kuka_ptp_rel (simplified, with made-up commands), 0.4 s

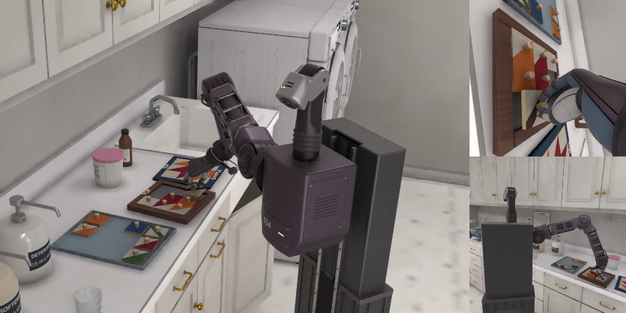R joints 11 113 -123 93 97 57 -3, 17 -635 915, -7 -41 -91, 99 -17 1, 8, tips 13 29 105, 20 49 105, 5 49 105, -9 36 48, -18 34 44. Torso joints 697. Base. Camera 879 1100 1865, -46 -79 -40, -87 49 4

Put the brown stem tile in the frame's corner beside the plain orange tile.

PTP_REL {A1 0.30, A2 -0.92, A3 -0.77, A4 -0.55, A5 0.53, A6 0.55, A7 -0.24}
GRIP(0.0)
